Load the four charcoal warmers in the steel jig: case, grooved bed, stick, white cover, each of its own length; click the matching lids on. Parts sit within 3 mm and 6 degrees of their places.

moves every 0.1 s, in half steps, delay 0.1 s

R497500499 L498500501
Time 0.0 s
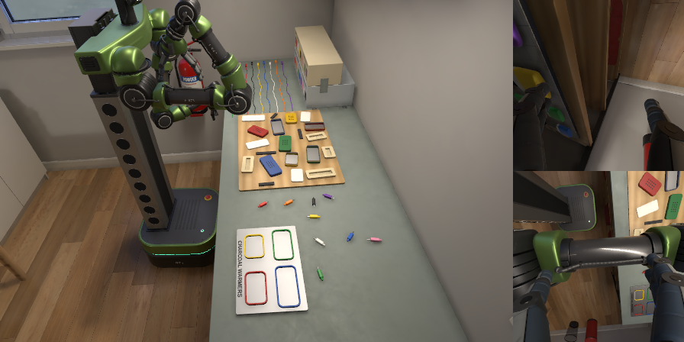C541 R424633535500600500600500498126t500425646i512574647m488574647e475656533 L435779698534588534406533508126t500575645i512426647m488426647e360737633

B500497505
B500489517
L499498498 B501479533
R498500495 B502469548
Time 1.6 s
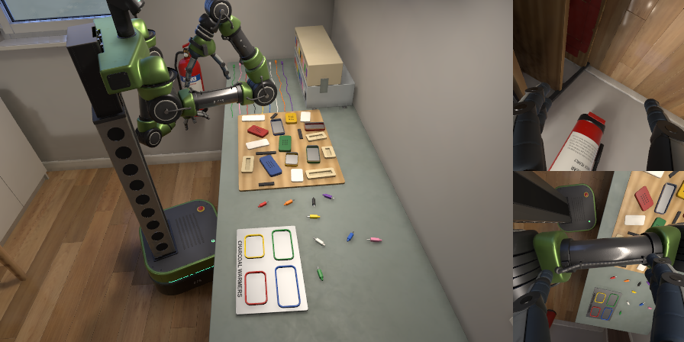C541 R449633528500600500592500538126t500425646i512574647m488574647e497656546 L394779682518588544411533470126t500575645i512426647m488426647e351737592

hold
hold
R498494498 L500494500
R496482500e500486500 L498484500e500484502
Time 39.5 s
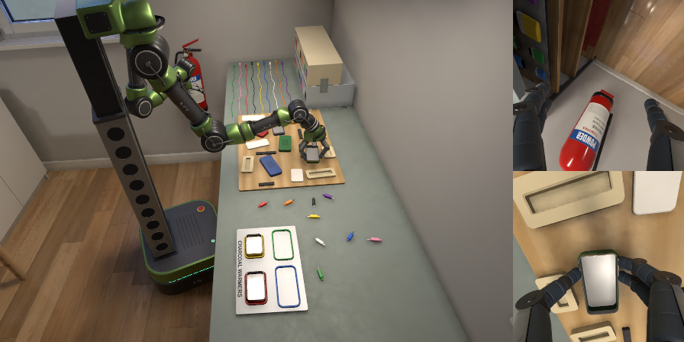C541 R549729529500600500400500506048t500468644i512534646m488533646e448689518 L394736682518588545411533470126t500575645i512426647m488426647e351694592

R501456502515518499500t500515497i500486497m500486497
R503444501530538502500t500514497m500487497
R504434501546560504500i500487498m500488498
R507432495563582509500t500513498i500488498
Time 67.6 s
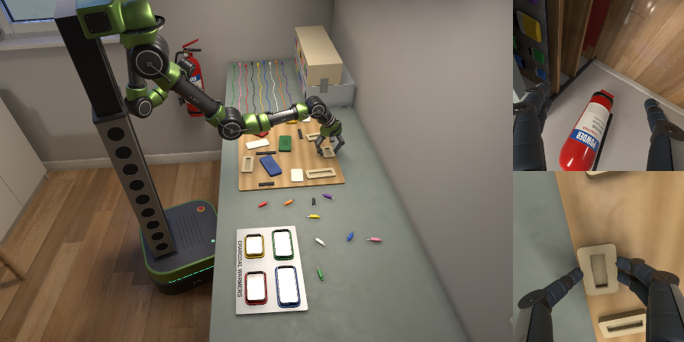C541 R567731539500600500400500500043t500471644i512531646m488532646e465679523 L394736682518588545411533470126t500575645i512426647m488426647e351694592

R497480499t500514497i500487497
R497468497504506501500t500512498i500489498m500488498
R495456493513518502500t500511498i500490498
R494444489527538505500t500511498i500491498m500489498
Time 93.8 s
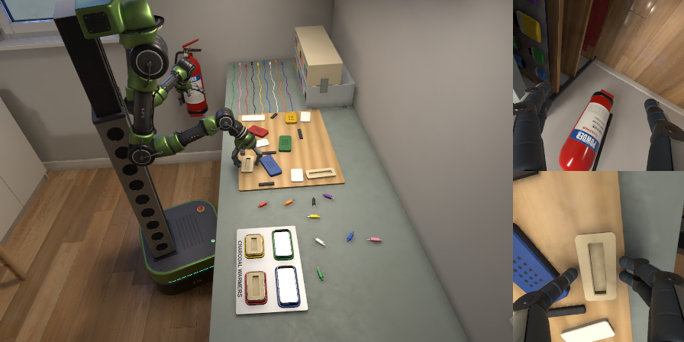C541 R478731524500600500400500505057t500462645i512536646m488536646e379693506 L394736682518588545411533470126t500575645i512426647m488426647e351694592

hold
Rt500504500i500495500m500495500
Rt500504500i500497500m500497500
Rt500515497i500489498m500489498
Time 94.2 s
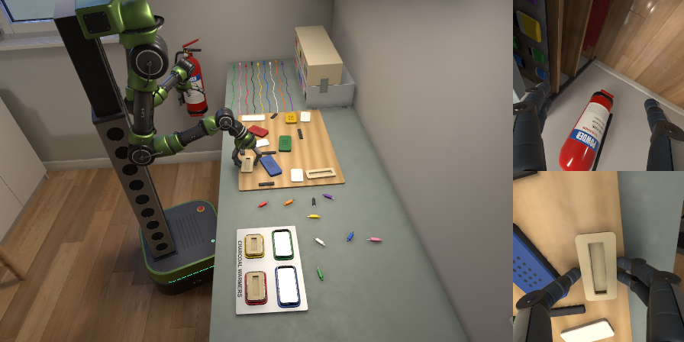C541 R478731524500600500400500505047t500468645i512532646m488532646e379693506 L394736682518588545411533470126t500575645i512426647m488426647e351694592

Rt500525492i500480495m500480495
Rt500525491i500478494m500478494
Rt500521493i500480495m500480495
R499498498t500517495i500483496m500483496
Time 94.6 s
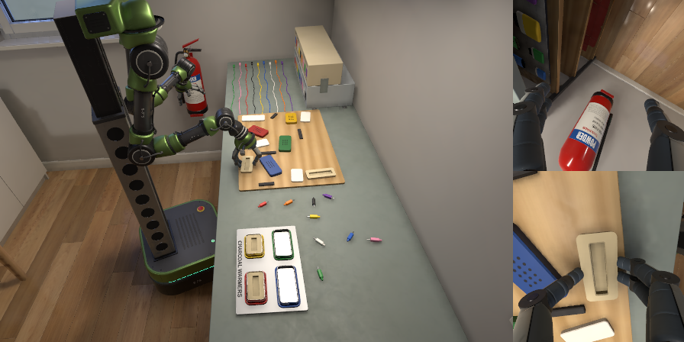C541 R478731524500600500400500505043t500471644i512532646m488532646e379693506 L394736682518588545411533470126t500575645i512426647m488426647e351694592

R499494498t500515496i500485497m500485497
R499486498t500514497
R500474500500502500500t500513497
R505460507506510500500i500486497m500486497
R511446513517522500500t500513497i500488498m500488498
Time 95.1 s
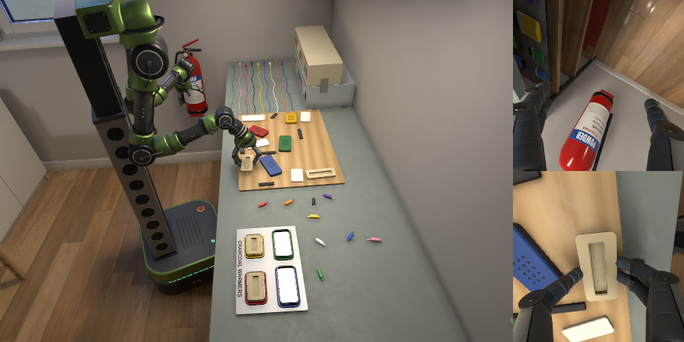C541 R478728524500600500400500505044t500470645i512531646m488531646e379693506 L394736682518588545411533470126t500575645i512426647m488426647e351694592

R522432524535544502500t500512497i500489498m500489498
R534426535551566507500t500511497
R550430537566590512500t500510498i500490498m500490498
R560442538576606515500
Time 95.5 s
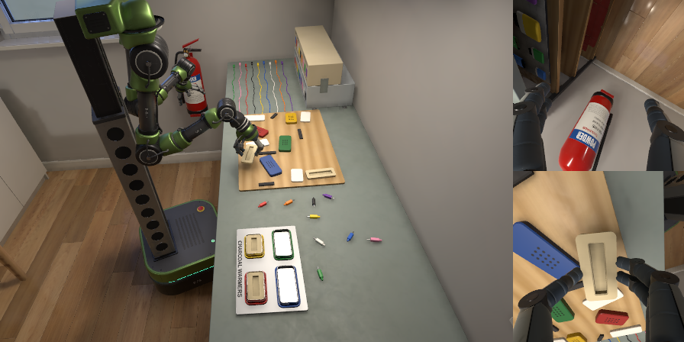C541 R482718529501598520405495530044t500470645i512531646m488531646e385695508 L394736682518588545411533470126t500575645i512426647m488426647e351694592

R571456525580616520500
R577468513578622523500t500510498
R583480493573626527500
R587488475570628528500
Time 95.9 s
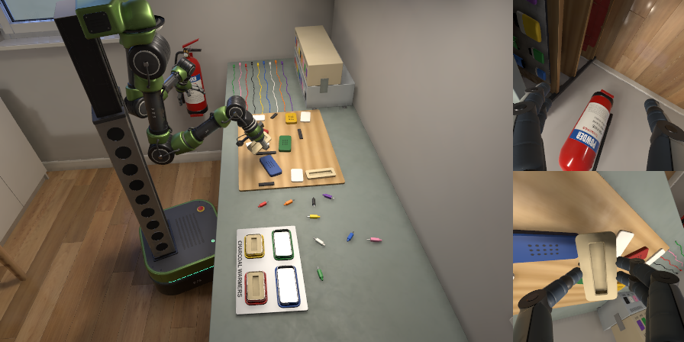C541 R495711534519579558449458575044t500470645i512531646m488531646e399697513 L394736682518588545411533470126t500575645i512426647m488426647e351694592

R589496453565630527500i500491498m500491498
R591502433561632529500
R589504410557634528500
R586504392554636527500
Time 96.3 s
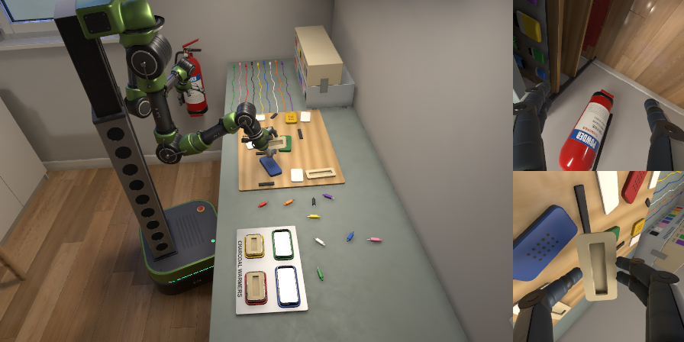C541 R509710527547565560506430571044t500470645i512531646m488531646e405698513 L394736682518588545411533470126t500575645i512426647m488426647e351694592

R581502373551638524500
R573500356548640521500
R564498343545640518500
R553498334543638512500
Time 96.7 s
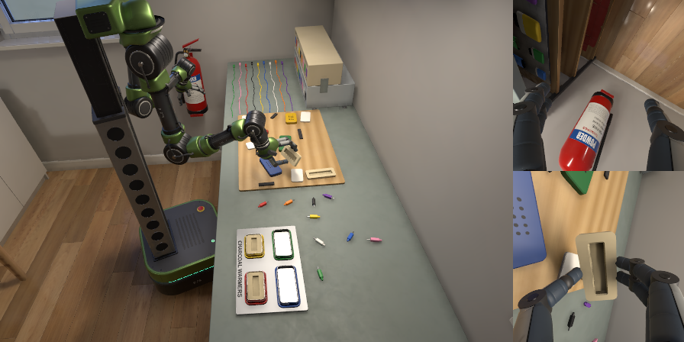C541 R524710503576560524558420516044t500470645i512531646m488531646e416698511 L394736682518588545411533470126t500575645i512426647m488426647e351694592

R539496331541638508500
R526494327542638504500
R514492327542638500500
R501490327545640496500
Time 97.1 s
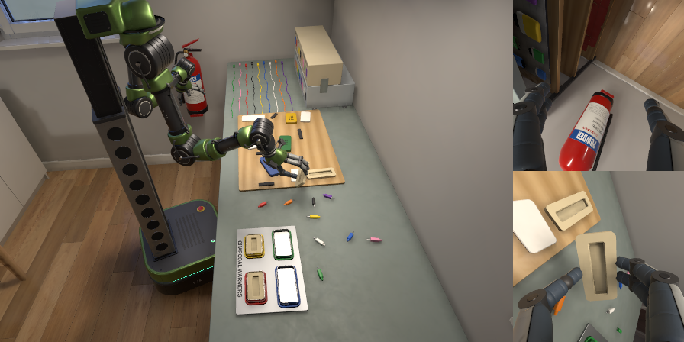C541 R531710474575563478549426454044t500470645i512531646m488531646e424697507 L394736682518588545411533470126t500575645i512426647m488426647e351694592

R489492334547640494500
R477492342550640490500
R467496357553638487500
R460500372557638486500
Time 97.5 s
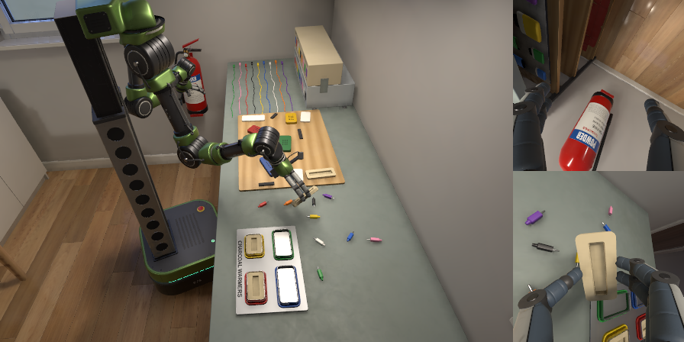C541 R529709450551569450502440420044t500470645i512531646m488531646e430695502 L394736682518588545411533470126t500575645i512426647m488426647e351694592

R456514390562634484500
R453528406567632484500
R454554425571630485500
R455570440574626486500
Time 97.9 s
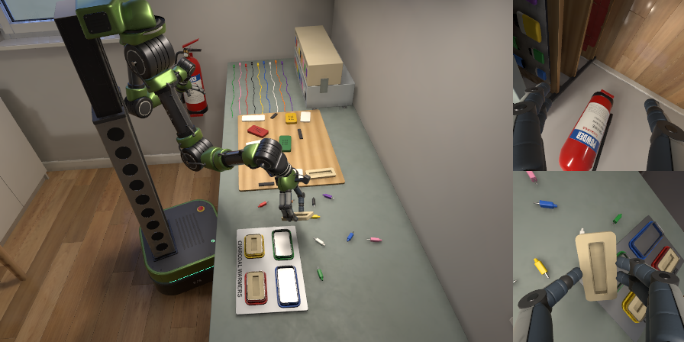C541 R520714430514587453431475432044t500470645i512531646m488531646e436692493 L394736682518588545411533470126t500575645i512426647m488426647e351694592

R462568459574616488500
R466552472569604492500
R476528485559582493500
R482512492547562496500
